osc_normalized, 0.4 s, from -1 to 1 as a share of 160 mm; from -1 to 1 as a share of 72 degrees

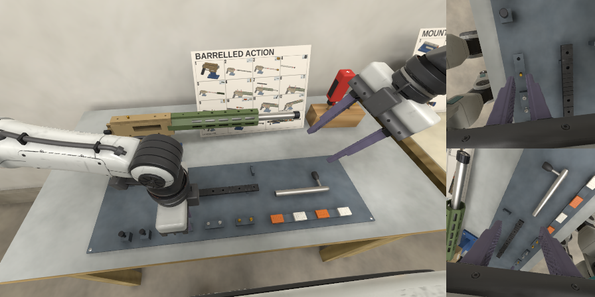R 399 -264 1023, 16 34 -93, -90 -32 -28, 66. L 310 68 869, 0 0 -100, 100 0 0, 20. Base. Head -6 51. Camera 146 -8 1345, 63 -7 -78, -10 -99 0

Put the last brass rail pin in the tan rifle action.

[0.000, 0.000, 0.000, 0.000, 0.000, 0.000, -0.03, -0.001, -0.001, -0.045, 0.000, 0.000, 0.000, 0.69, 0.000, 0.000, 0.000, 0.000, 0.000]
